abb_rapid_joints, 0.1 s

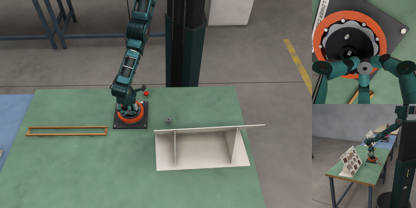R joints -30 43 25 -11 -107 -16, 458 193 877, 0 -1 -100, 69 72 0, 18, tips 0 -16 152, 16 9 152, -14 8 152. Torso joints 825. Base. Camera 833 886 1859, -40 -50 -77, -75 66 -4
MoveAbsJ [-30.1,43.4,25.3,-11.3,-107.2,-15.7], vmax, fine, tool0;
g_MoveTo 17.9;
Set_thumb [0.0,-16.4,152.2];
Set_index [16.2,9.3,151.9];
Set_middle [-14.5,8.3,152.1];
Set_torso [825.0];
Set_base [0.0,0.0,0.0];

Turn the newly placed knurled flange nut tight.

MoveAbsJ [-30.3,42.5,27.4,-11.7,-108.0,-17.1], vmax, fine, tool0;
g_MoveTo 3.2;
Set_thumb [0.0,-9.9,149.7];
Set_index [8.2,4.3,147.9];
Set_middle [-6.5,3.8,148.1];
Set_base [0.1,0.0,0.0];
